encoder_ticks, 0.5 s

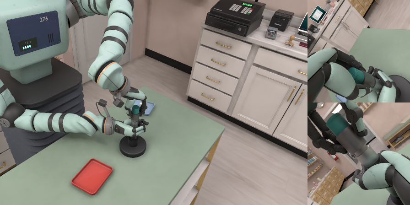R joints 21 -7 -22 82 -163 12 -112, 547 86 103, 34 94 0, 94 -34 -1, 0, tips 19 52 93, 17 35 59, 4 33 58. L joints 113 16 -111 66 134 -111 172, 533 36 165, 0 0 -100, -34 -94 0, 20, tips 13 -22 104, 19 -55 105, 5 -54 105. Torso joints 310. Base. Camera 887 -429 664, -42 68 -61, 80 59 10
2292,1973,1796,2981,199,2184,777,0,19,52,93,17,35,59,4,33,58,3335,2228,787,2805,3575,790,4009,20,13,-22,104,19,-55,105,5,-54,105,310,0,0,2048

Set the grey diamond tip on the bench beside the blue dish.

2294,1977,1794,2981,200,2185,777,0,20,61,86,17,35,50,4,37,54,3378,2297,800,2888,3572,786,3989,5,12,-39,99,18,-45,102,5,-46,102,311,0,0,2048
